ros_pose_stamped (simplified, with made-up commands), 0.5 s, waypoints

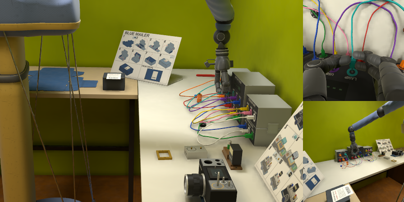R 824 -179 97, 4 -18 -98, 18 97 -17, 6, tips 0 -18 159, 15 6 160, -15 15 160. Base. Camera 89 -1874 640, 21 93 -31, 98 -22 3
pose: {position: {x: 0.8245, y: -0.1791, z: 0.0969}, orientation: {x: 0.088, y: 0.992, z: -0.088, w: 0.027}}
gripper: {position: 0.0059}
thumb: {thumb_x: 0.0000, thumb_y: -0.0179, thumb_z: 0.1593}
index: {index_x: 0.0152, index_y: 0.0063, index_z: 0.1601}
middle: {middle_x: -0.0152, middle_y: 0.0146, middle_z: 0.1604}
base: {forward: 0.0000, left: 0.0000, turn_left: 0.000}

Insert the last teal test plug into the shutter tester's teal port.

pose: {position: {x: 0.8375, y: -0.1820, z: 0.0948}, orientation: {x: 0.090, y: 0.992, z: -0.088, w: 0.028}}
gripper: {position: 0.0000}
thumb: {thumb_x: 0.0000, thumb_y: -0.0025, thumb_z: 0.1498}
index: {index_x: 0.0152, index_y: -0.0051, index_z: 0.1528}
middle: {middle_x: -0.0152, middle_y: 0.0018, middle_z: 0.1540}
base: {forward: 0.0000, left: -0.0001, turn_left: 0.000}
